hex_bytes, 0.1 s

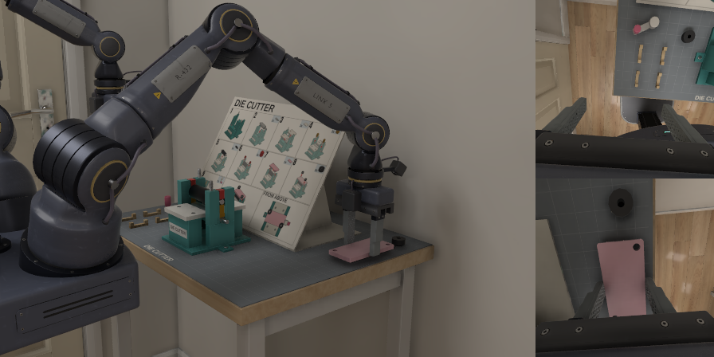R 186 399 1120, -1 100 0, 62 0 -78, 57. L -352 252 1364, 0 100 -1, 61 -1 -79, 110. Base. Camera 422, 0 23 97, 100 -1 0

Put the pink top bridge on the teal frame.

8028046ED800800800919800800800800800800010800800800
